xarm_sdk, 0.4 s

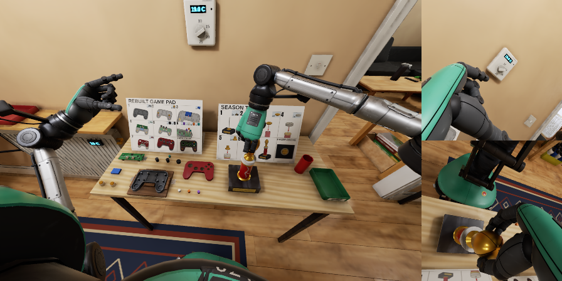R 479 -43 271, 35 -8 -93, -90 24 -36, 41, tips 16 19 124, 24 75 126, 6 75 126, -10 42 56, -22 41 51. L 413 366 451, 42 -91 8, -83 -42 -37, 72, tips 15 12 123, 15 -105 124, 6 -43 75, -10 -40 66, -22 -39 60. Base. Camera 98 19 628, 70 17 -70, 23 -97 -1
right.set_servo_cartesian([478.7, -43.1, 271.2, -158.8, 0.7, -104.7])
right.set_gripper_position(361)
right.move_thumb(15.5, 19.1, 124.4)
right.move_index(23.9, 75.2, 125.7)
right.move_middle(6.5, 74.5, 125.8)
right.move_ring(-10.4, 42.1, 55.9)
right.move_little(-21.9, 41.5, 50.7)
left.set_servo_cartesian([412.7, 366.0, 451.0, -77.4, -67.4, -167.0])
left.set_gripper_position(634)
left.move_thumb(15.1, 12.3, 123.0)
left.move_index(15.0, -105.4, 123.7)
left.move_middle(6.1, -43.2, 74.5)
left.move_ring(-10.2, -40.1, 66.1)
left.move_little(-21.7, -39.2, 60.0)
base.move(0.0, 0.0, 0.0)

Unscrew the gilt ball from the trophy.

right.set_servo_cartesian([477.5, -45.1, 271.4, -158.5, 0.9, -49.2])
right.set_gripper_position(228)
right.move_thumb(14.9, 33.3, 122.0)
right.move_index(22.8, 65.9, 123.6)
right.move_middle(6.4, 66.2, 122.9)
right.move_ring(-10.6, 42.3, 55.6)
right.move_little(-21.5, 41.4, 50.6)
left.set_servo_cartesian([412.5, 365.9, 450.6, -77.3, -67.5, -167.0])
left.set_gripper_position(635)
left.move_thumb(15.0, 12.0, 123.1)
left.move_index(14.9, -105.7, 124.2)
left.move_middle(6.4, -43.9, 75.1)
left.move_ring(-10.3, -40.1, 65.9)
left.move_little(-21.5, -39.2, 60.0)
base.move(0.1, 0.1, 0.0)
